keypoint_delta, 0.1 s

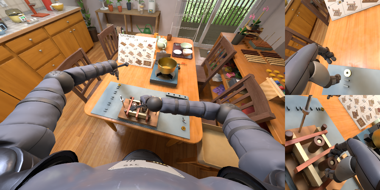R 10 579 325, -2 100 -1, -27 0 96, 28, tips 15 23 124, 24 66 126, 6 66 125, -10 42 56, -22 41 51. L -222 583 628, 0 100 0, 34 0 -94, 38, tips 15 -21 124, 23 -73 125, 6 -73 125, -10 -40 66, -22 -39 59. Base. Camera 700, 0 81 59, 100 0 0

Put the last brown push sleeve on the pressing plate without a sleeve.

R500494500503500489497500512t500493500i500510500m500509500r500499502l501499501 L500500500502500496498500504t500499500r500500500l500500499
